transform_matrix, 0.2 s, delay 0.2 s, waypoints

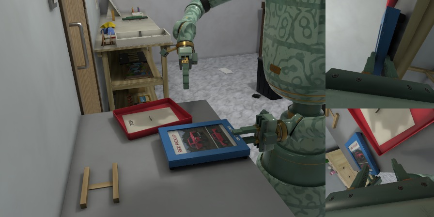R 428 -126 124, 18 59 -79, -23 -75 -62, 59. L 348 128 26, 100 -6 0, 0 -1 -100, 23. Base. Camera 716 830 506, -18 -88 -43, -97 23 -6
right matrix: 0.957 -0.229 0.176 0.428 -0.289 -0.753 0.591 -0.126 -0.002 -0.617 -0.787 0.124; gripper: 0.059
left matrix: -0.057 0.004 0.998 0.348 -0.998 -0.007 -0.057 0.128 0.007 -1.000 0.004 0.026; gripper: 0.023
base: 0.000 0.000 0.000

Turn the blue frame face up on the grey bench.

right matrix: 0.957 -0.231 0.176 0.427 -0.290 -0.752 0.592 -0.127 -0.005 -0.617 -0.787 0.124
left matrix: -0.050 0.007 0.999 0.347 -0.999 0.003 -0.050 0.127 -0.004 -1.000 0.007 0.024; gripper: 0.036
